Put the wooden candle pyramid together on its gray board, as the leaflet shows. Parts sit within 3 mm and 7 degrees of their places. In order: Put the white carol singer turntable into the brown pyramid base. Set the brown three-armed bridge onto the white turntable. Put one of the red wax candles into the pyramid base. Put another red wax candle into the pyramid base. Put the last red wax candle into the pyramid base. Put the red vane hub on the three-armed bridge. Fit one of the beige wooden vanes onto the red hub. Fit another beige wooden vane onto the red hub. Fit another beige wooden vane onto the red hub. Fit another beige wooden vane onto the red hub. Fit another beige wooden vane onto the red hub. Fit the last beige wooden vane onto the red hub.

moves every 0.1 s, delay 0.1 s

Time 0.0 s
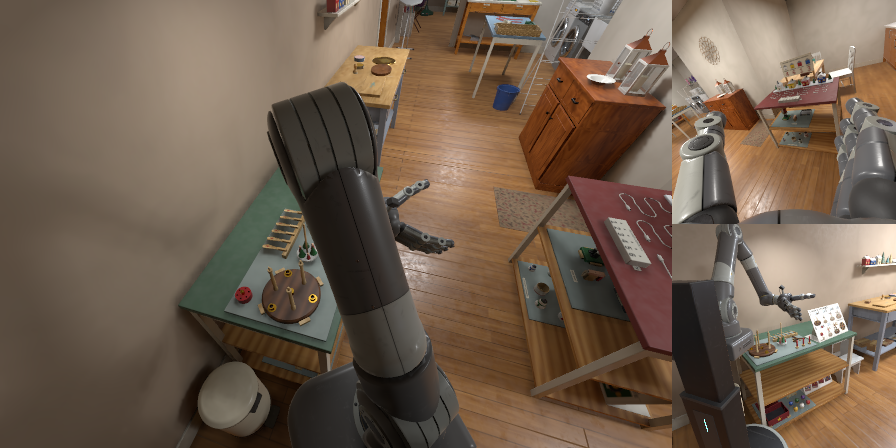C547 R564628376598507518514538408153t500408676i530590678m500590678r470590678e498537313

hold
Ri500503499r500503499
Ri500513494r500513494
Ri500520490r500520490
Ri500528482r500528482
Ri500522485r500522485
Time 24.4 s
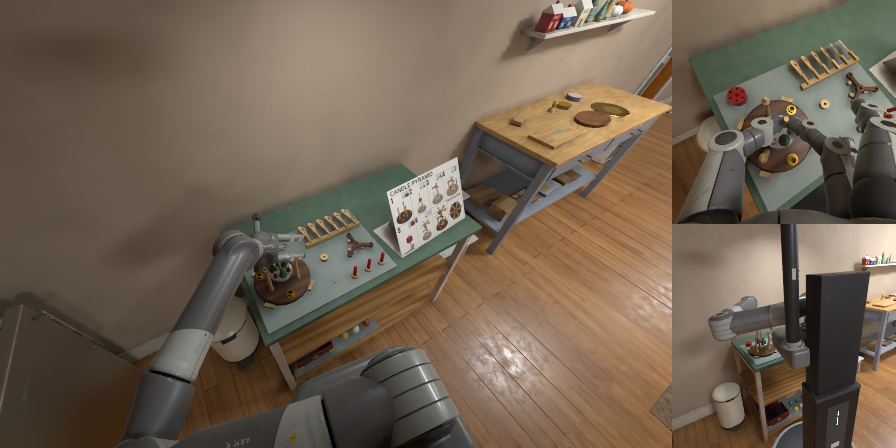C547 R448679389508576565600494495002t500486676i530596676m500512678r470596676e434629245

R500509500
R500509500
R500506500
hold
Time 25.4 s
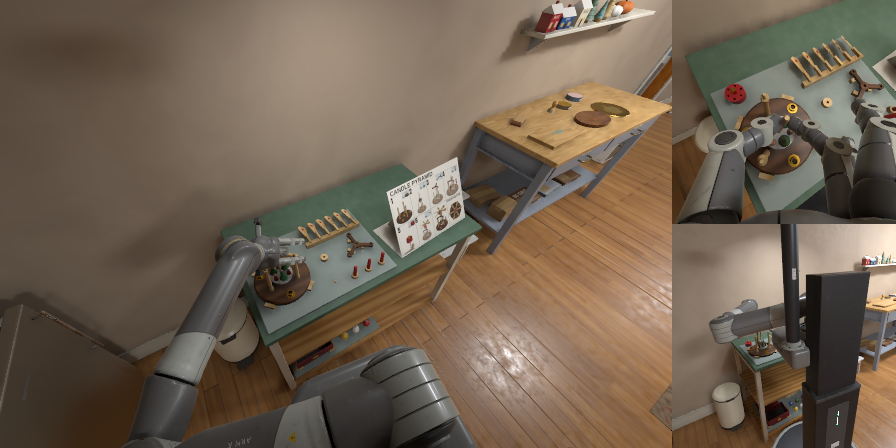C547 R448683389508576565600494495005t500486676i530596676m500514678r470596676e434631245

R500497500t500495500m500504500
R500489500t500488500i500514493m500511500r500514493
R501482501t500484500i500520489m500515500r500520489
R502480503499499500500t500487500i500522486r500520488e497486504
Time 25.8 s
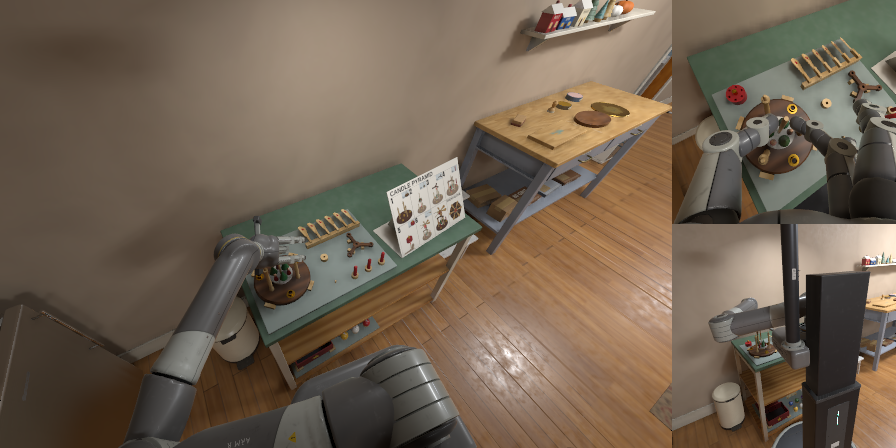C547 R448680389508576565600494496019t500478676i530602673m500520678r470602673e434630245

R504481508499497500500i500514490r500514490e496484509
R512485520499493500500i500510492r500510492e494482525
R520492530498489499500i500507494r500508493
R529502534497486499500
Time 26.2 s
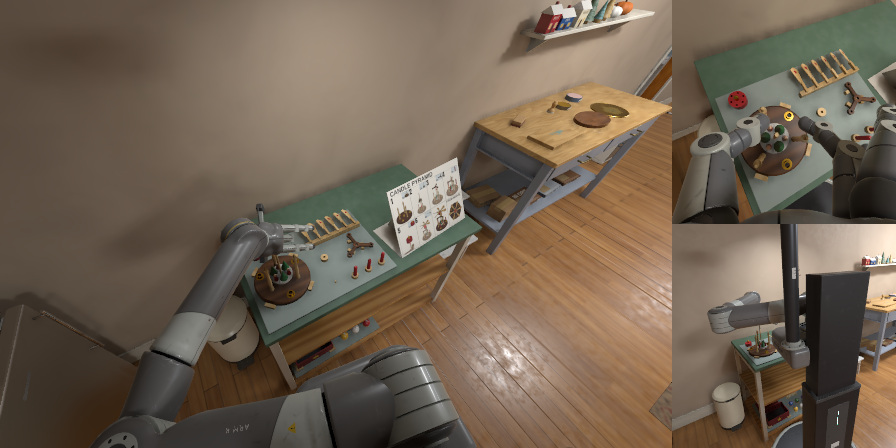C547 R452674395503577564600493503039t500468676i530621660m500530678r470621660e432624251

R535511532497485500500
R538518526498486500500e500495555
R540523521499487500500
R540526518499489500500
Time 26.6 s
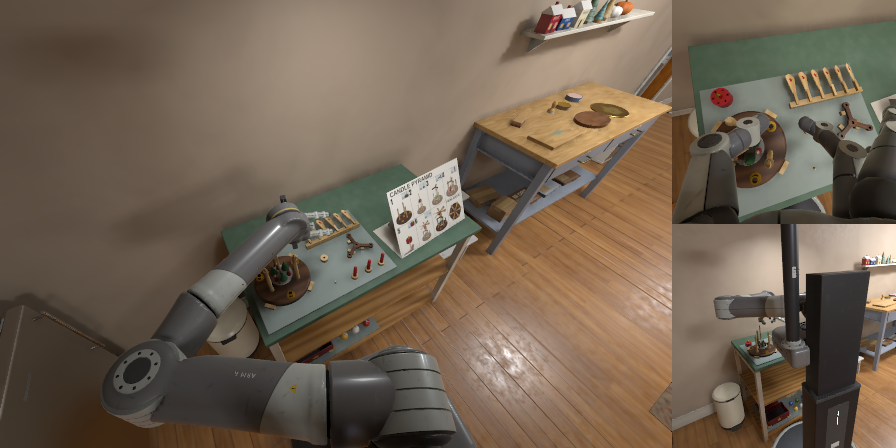C547 R467680407491579560596492525040t500468676i530624657m500530678r470624657e430617274

R541528516498491500500
R541529515498492499500
R540528515499493499500e514517546
R539527516500495500500
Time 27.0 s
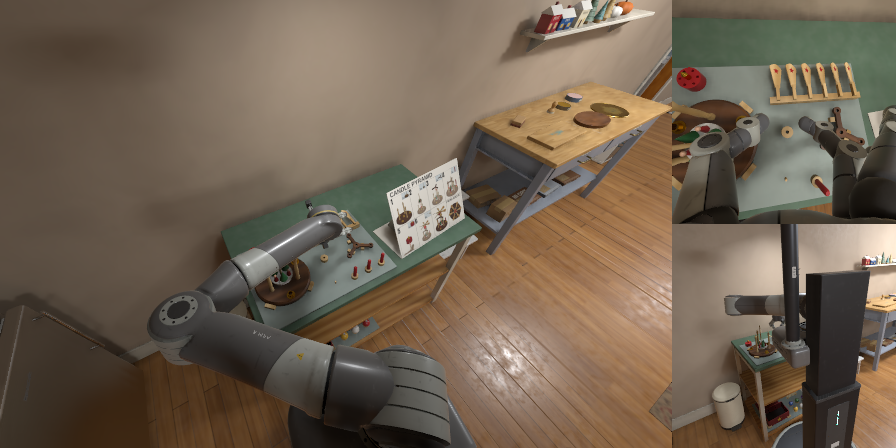C547 R484692415483581556592492539040t500468676i530624657m500530678r470624657e434620297

R539526517500496500500
R540525518499496500500
R540525518499497500500e526518542
R539526519500498500500e527520538
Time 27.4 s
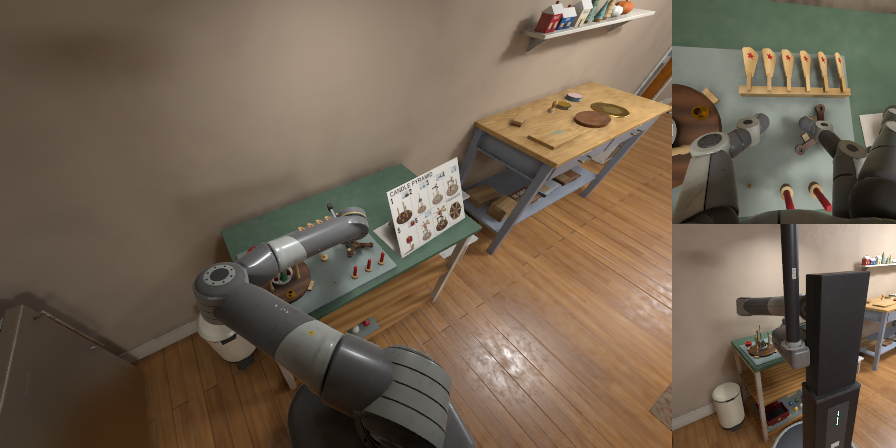C547 R502703423479582554589492545040t500468676i530624657m500530678r470624657e443626317

R538525519500498500500e529518536
R536524518e530519532
R531524516500499500500
R520521510
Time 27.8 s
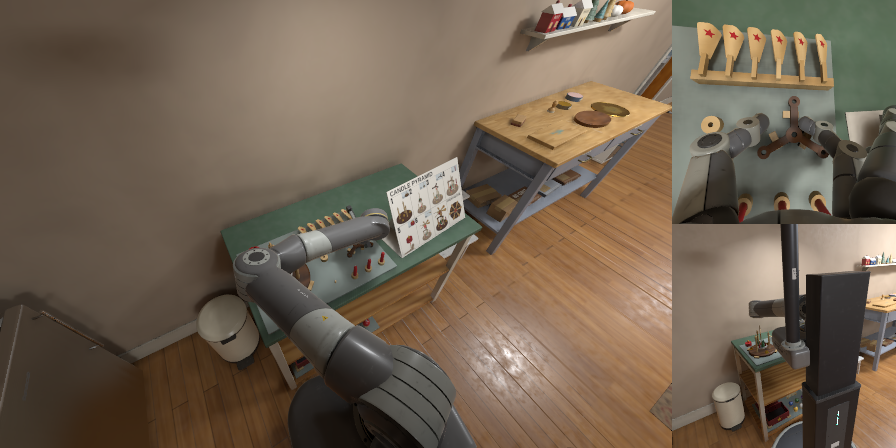C547 R518714431478582553588493548040t500468676i530624657m500530678r470624657e456634333

R509517505
R502509502
hold
hold
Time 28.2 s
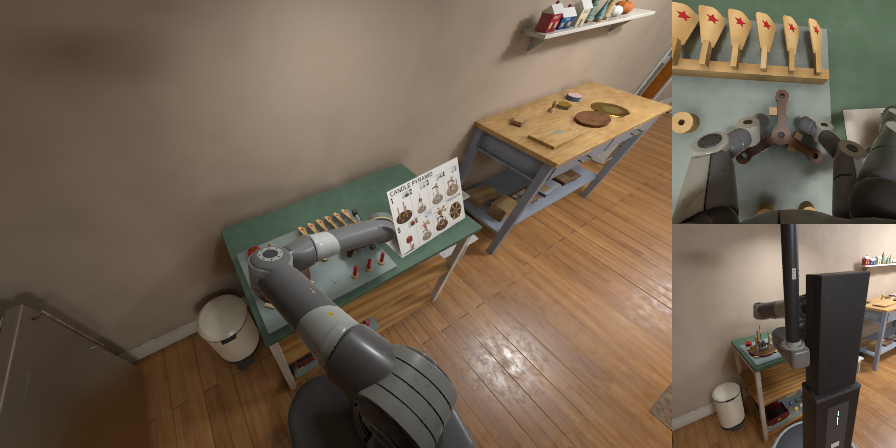C547 R522721433477582553587493548040t500468676i530624657m500530678r470624657e462639338

hold
R500506499t500505500m500495500
R500513499
R499514500501501500500t500505500m500495500e500510497
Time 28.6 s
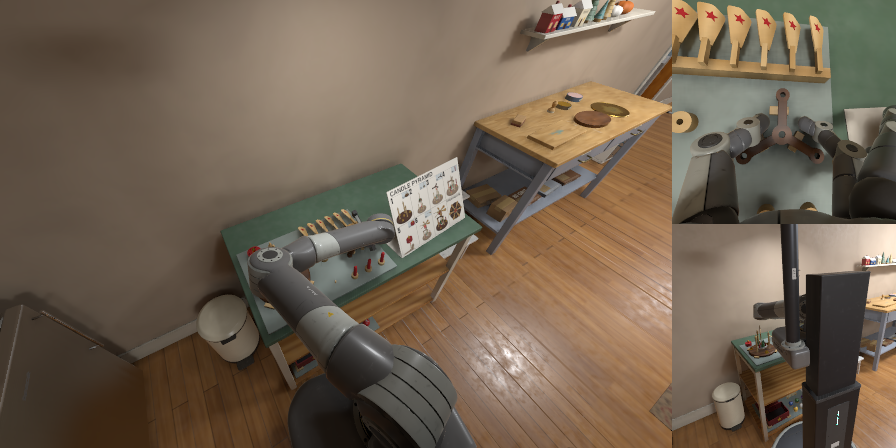C547 R522723433478582553587493548036t500469676i530624657m500529678r470624657e462639338

R499511500t500505500m500495500e500510497
R500506500t500505500m500495500
Rt500505500m500495500
R500500500t500505500m500495500
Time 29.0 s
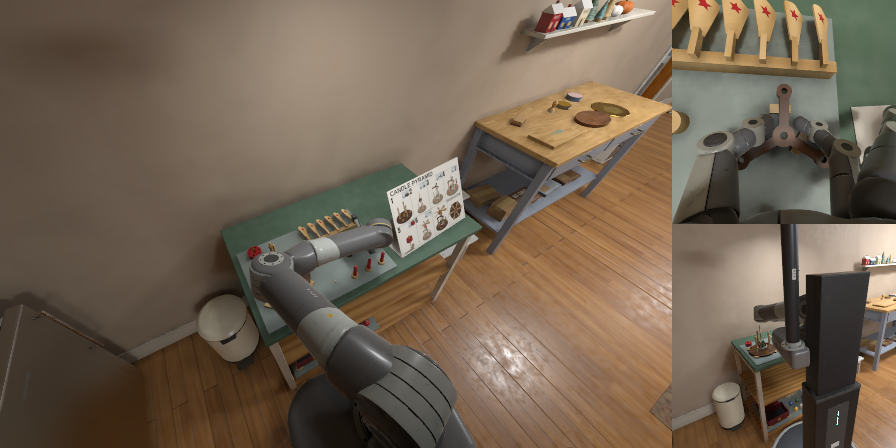C547 R522726433478581554588492547025t500475676i530624657m500523678r470624657e462642337

Rt500505500m500495500
Rt500505500m500495500
Rt500505500m500495500
Rt500505500m500495500
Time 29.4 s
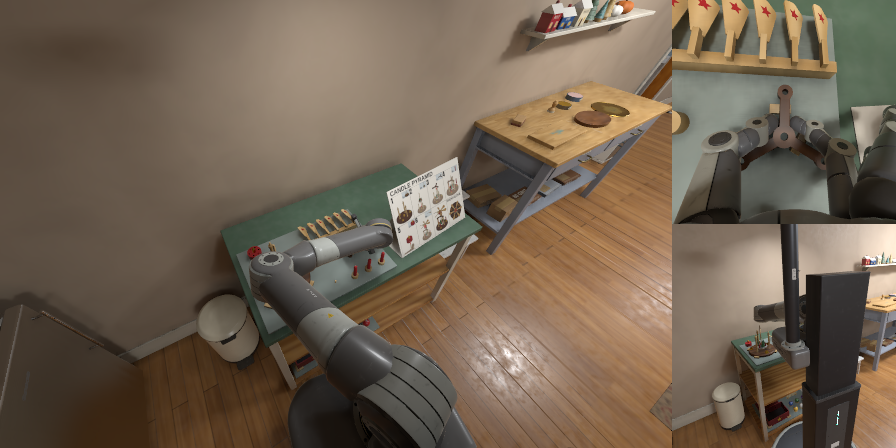C547 R522726433478581554588492547014t500480676i530624657m500517678r470624657e462642337

Rt500500499m500498500
Rt500505498i500498502m500493497r500498502
Rt500510496i500493506m500485493r500493506
Rt500514494m500480490
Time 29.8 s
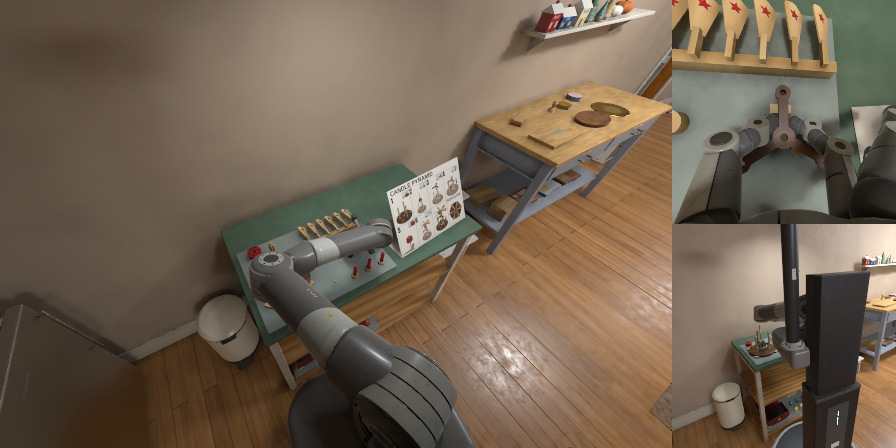C547 R522726433478581554588492547011t500481676i530624658m500515678r470624658e462642337

R501498500i500492506m500482492r500492506
R501491500t500514494i500492506r500492506
R498482499i500492506r500492506
R488476494t500513495i500492505r500492505
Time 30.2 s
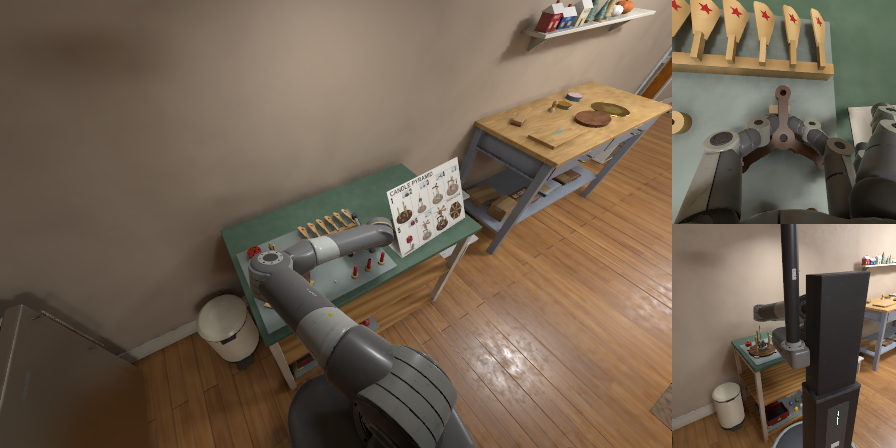C547 R521722433478581554588492547008t500482675i530613666m500514677r470613666e461640337

R479472490i500492505r500492505e480483484
R471470486i500492505r500492505e476484477
R466468484i500492505r500492505e474480473
R465468483i500492504r500492505e474476471
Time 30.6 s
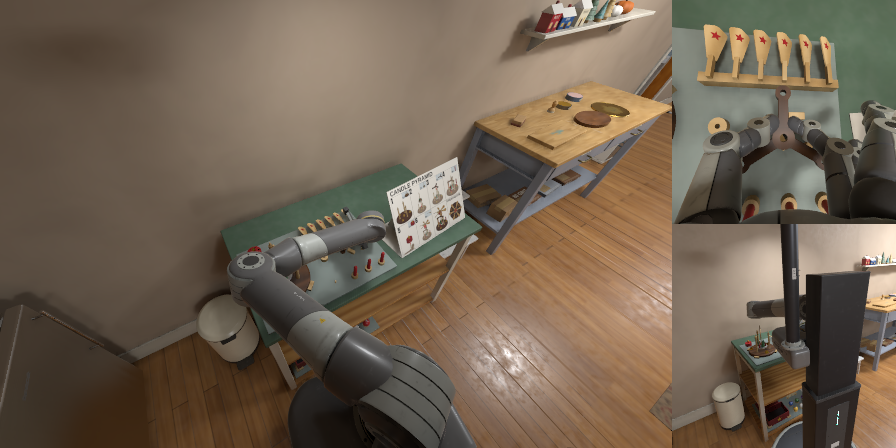C547 R510709427478581554588492547008t500482675i530604672m500514677r470604672e451632327

R464468483e476477469
R464468483e478478467
R464468484i500496502r500499500e480478466
R464469483e482479465
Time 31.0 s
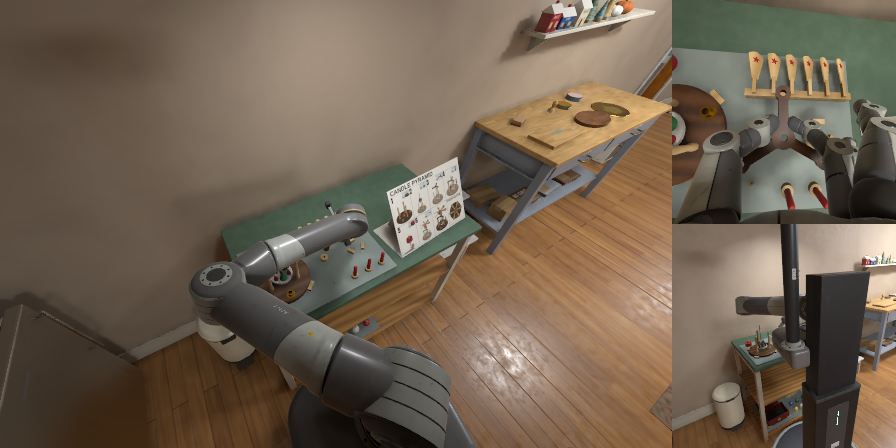C547 R494695419478581554588492547008t500482675i530598675m500514677r470598676e440622312

R463470482
R462472482r500498501
R461474481e488485460
R460477479e489492457
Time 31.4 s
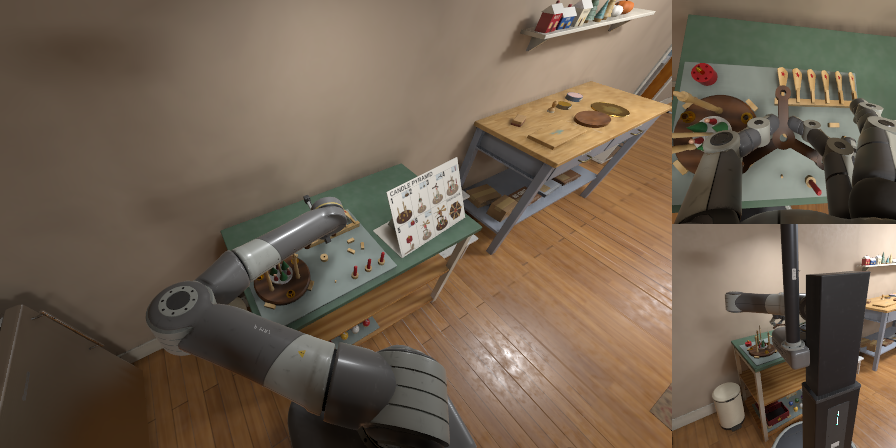C547 R479683412478581554588492547008t500482675i530595677m500514677r470597675e435615299

R460479478e491493456
R460481477e494493457
R459483477e496495457
R461484478e498496459
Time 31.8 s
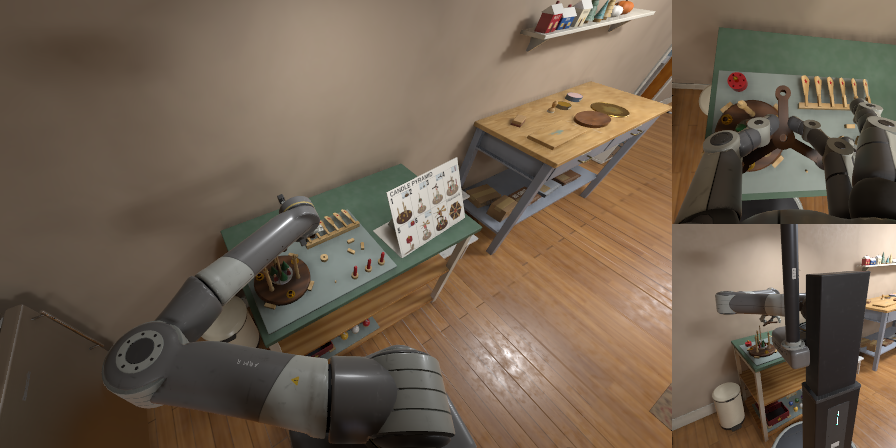C547 R461675402478581554588492547008t500482675i530595677m500514677r470596676e431612280

R464488479e500498464
R474496485e500503474
R485503492
R494506497
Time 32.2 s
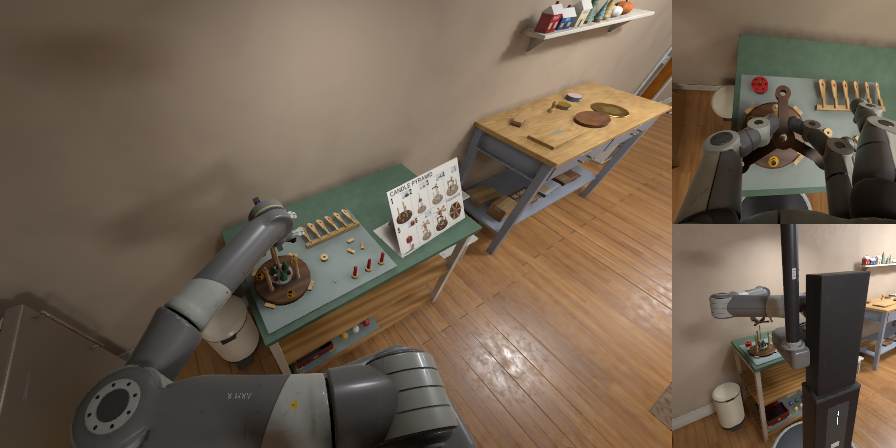C547 R448671394479581554588492547008t500482675i530595677m500514677r470596676e431612264

R498504499
hold
hold
R501503500499501501500
R501505500498502502500
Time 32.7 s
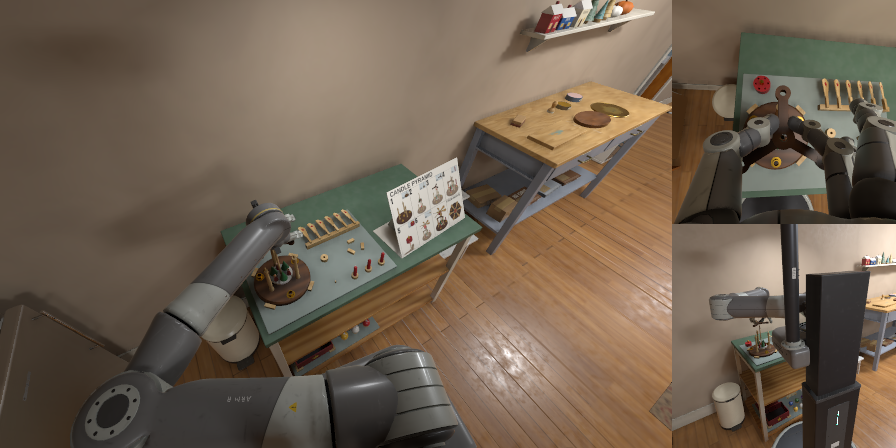C547 R446673393478581554588492547008t500482675i530595677m500514677r470596676e431613262

R501506500
R501507500
R500509500
R500512500
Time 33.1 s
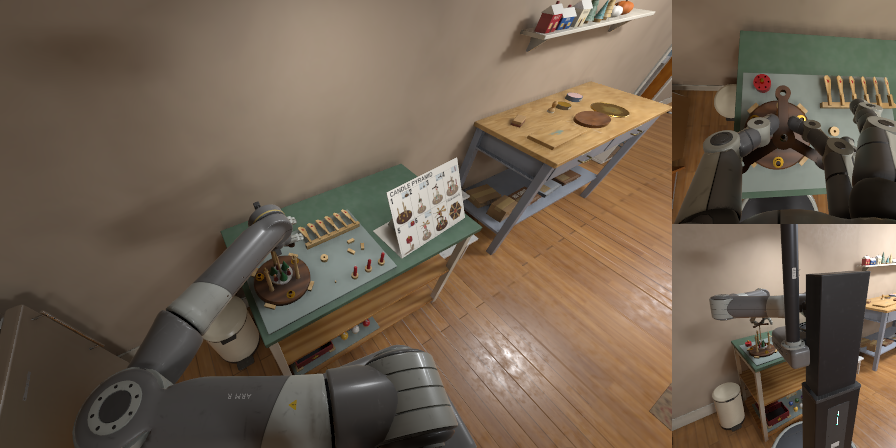C547 R447676393478582553589495546008t500482675i530595677m500514677r470596676e430615264

R500519500
R500525500
R500524500e500521499
R501521500
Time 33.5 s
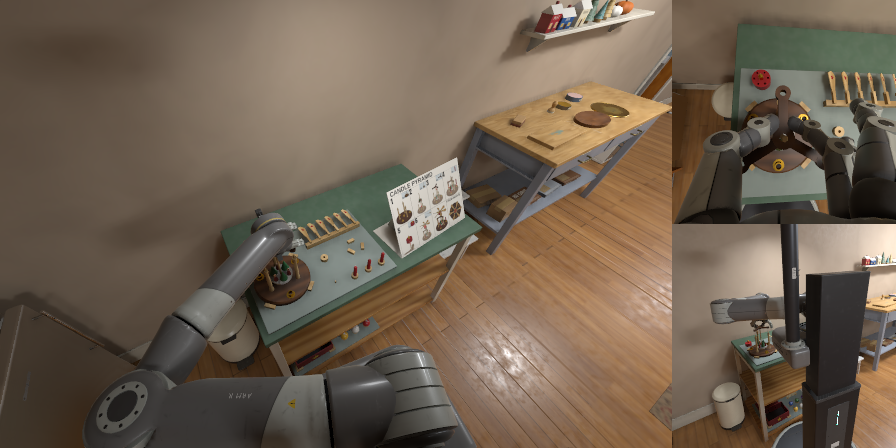C547 R447684393478582553589494546008t500482675i530595677m500514677r470596676e430619264

R500515500
R500510500
R501509500
R500509499
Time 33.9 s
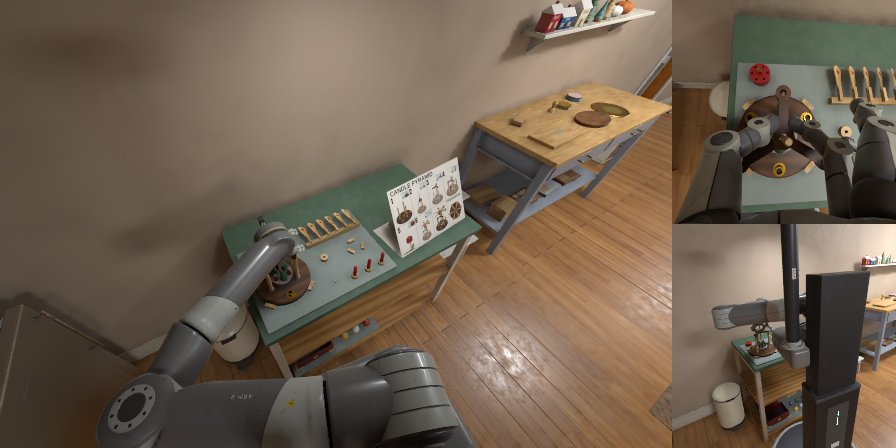C547 R447691394478582553589495546008t500482675i530595677m500514677r470596676e430625264

R500506500
hold
hold
Rt500507498m500491497
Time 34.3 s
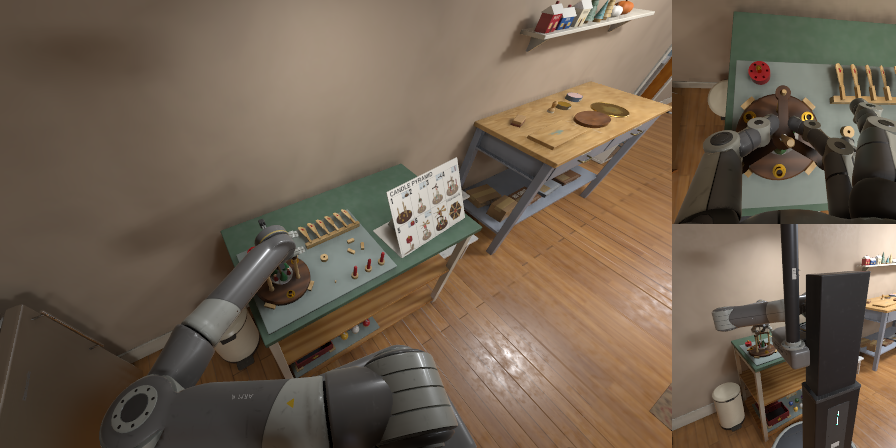C547 R447693394478582553589494546008t500482675i530595677m500514677r470596676e431626264

R500502500t500500501m500499500
Rt500498500m500501500
R500500500t500497500m500502500
R501491500t500496499m500503499
R501480500500501500500t500492500i500509496m500509500r500508496
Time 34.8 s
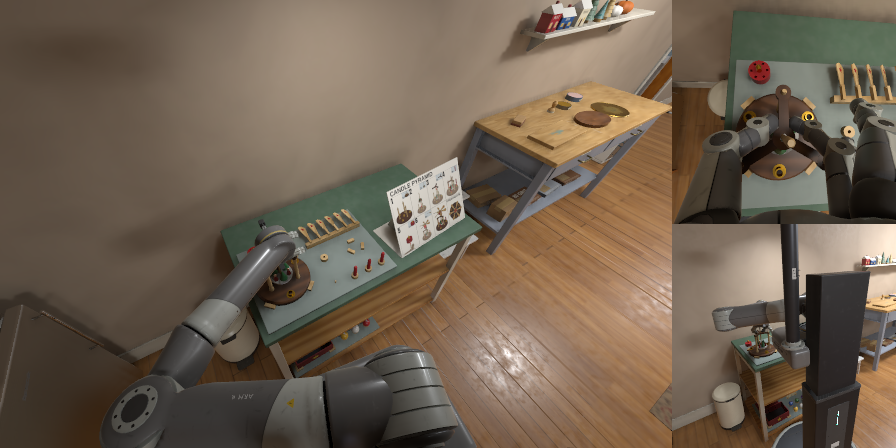C547 R447693393478582553589494546013t500480676i530595677m500516678r470596676e431626264

R501470500501506500500t500491500i500517491m500511500r500517490e500485493
R503465500501512500500i500518489m500509501r500521487
R508464500502515500500i500515490r500519486e501488487
R515467502502517499500i500513491r500513490
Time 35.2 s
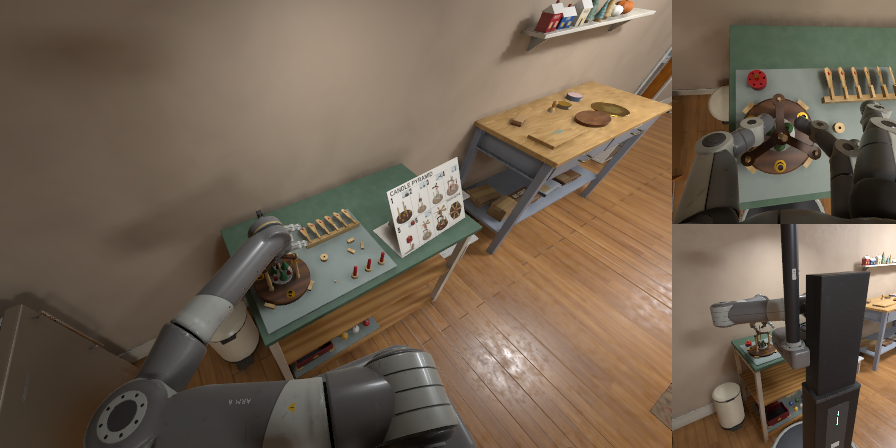C547 R448679393484581556594494534031t500471676i530610668m500526678r470613666e431618259

R524479503502518499500i500511491r500508493
R532492503502518500500i500508494r500505496e500509499
R540504502502517500500i500504496e500520503
R546513501503517499500e501524505
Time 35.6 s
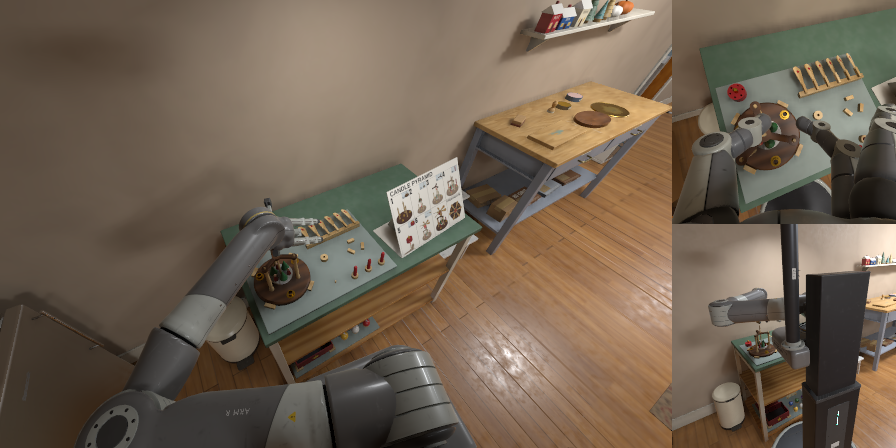C547 R458671394498580560599494511033t500470676i530620661m500527678r470623658e431619258

R548519500503518499500e501525504
R548523497502518500500e502527507
R547524496502517500500
R546524496502517499500
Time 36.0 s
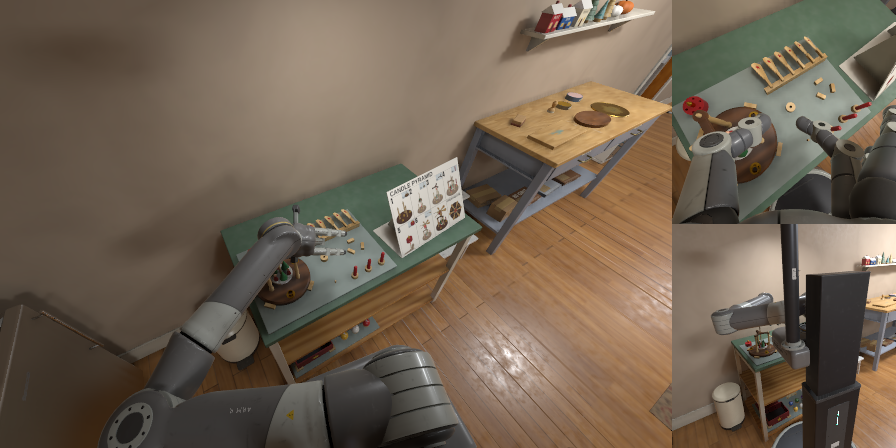C547 R479679394515578561599494484033t500470676i530624657m500527678r470624657e431630261

R545525497502517499500
R544527498502517500500
R544529499502517500500e502512517
R543530500502517499500e501506520
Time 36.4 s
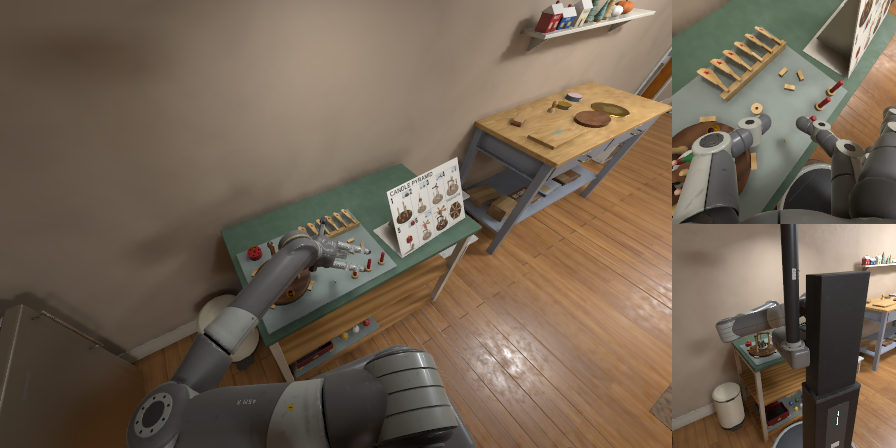C547 R500690393531576558591495459033t500470676i530624657m500527678r470624657e433640265

R538532501502516499500e500500523
R532533501502515499500e500495525
R519530501502511500500e500494519
R508523500501506500500e501499510
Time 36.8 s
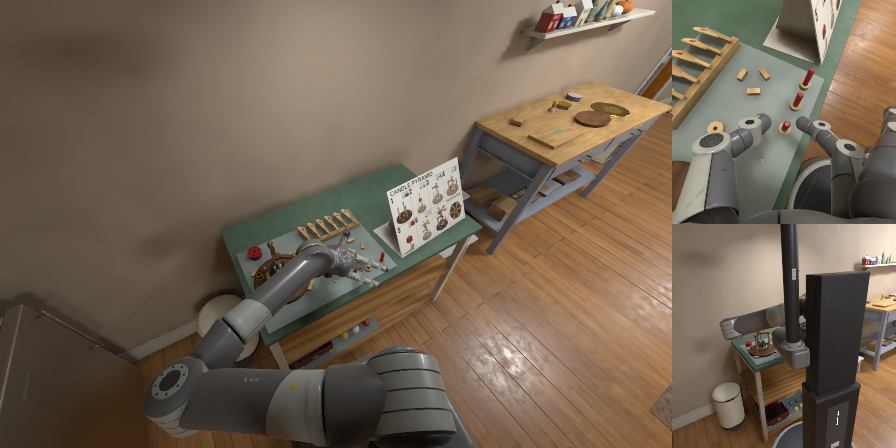C547 R517705393545574550578496437033t500470676i530624657m500527678r470624657e433641276

R501512500
hold
R499501500500500500500
hold
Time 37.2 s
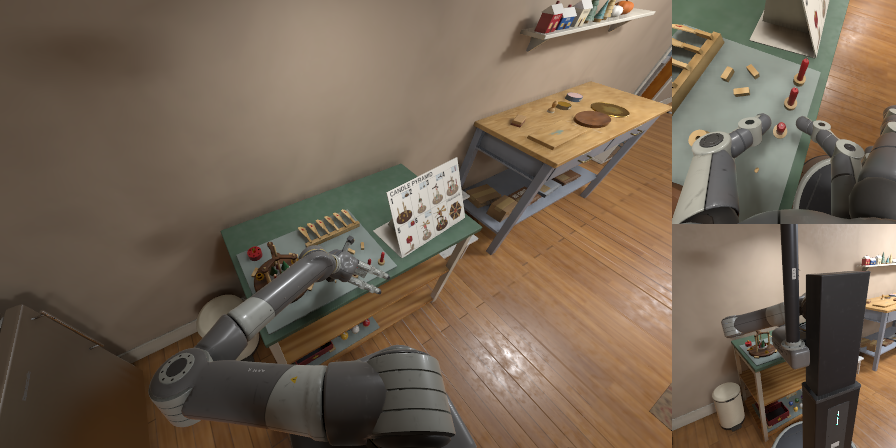C547 R520711393547573549574496433033t500470676i530624657m500527678r470624657e433641278

hold
R499506500t500504500m500496500
R499513500m500495500e499498502
R499515500t500504500e499496504
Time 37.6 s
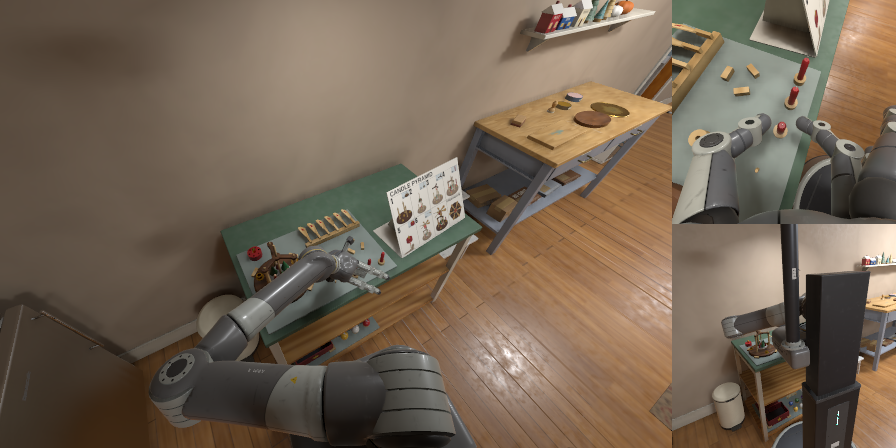C547 R519712393547573549574496433033t500471676i530625657m500526678r470624657e433642278

R499513499t500504500m500495500e500497504
R499508499t500504500m500495500e500498502
Rt500504500m500495500
Rt500504500m500495500
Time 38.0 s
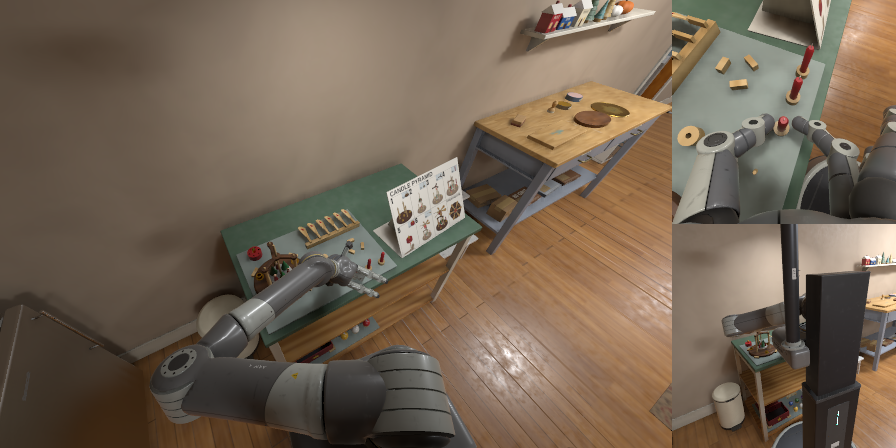C547 R519718393548573549574496433022t500476676i530625657m500520678r470624657e433641280

Rt500504500m500495500
Rt500504500m500495500
Rt500504500m500495500
Rt500501500m500498499
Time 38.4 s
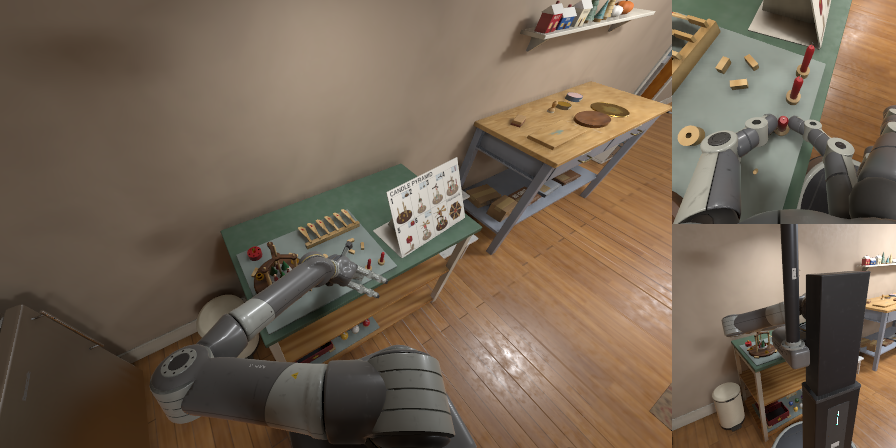C547 R519718393548573549574496433012t500480676i530625657m500515678r470624657e433640280

R500498500t500503499i500498502m500493497r500498502
R500490500t500506497i500493506m500488494r500493506
R499481500500501500500t500509496m500486493
R492473499500503500500i500492506m500487494r500492506
